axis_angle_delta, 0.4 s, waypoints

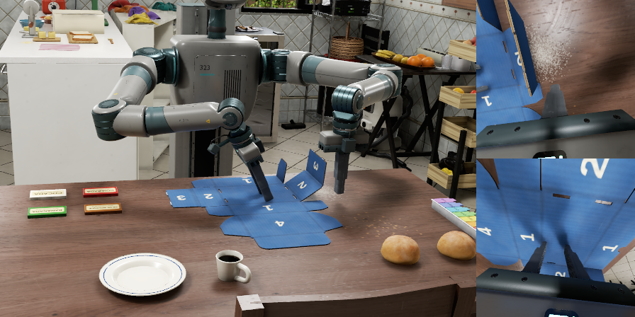R 619 10 19, 2 43 -90, -100 3 0, 46. L 681 209 43, -1 2 -100, 4 100 2, 0. Base. Camera 2174 -562 672, -90 28 -32, 28 96 5

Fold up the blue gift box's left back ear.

right position: -0.1 0.0 -1.6; rotation: -0.74 0.53 -0.42 0.5
left position: 1.2 -3.7 -3.1; rotation: 0.94 -0.33 0.03 1.9; gripper: 0.0
base: 0.0 -0.1 0.0
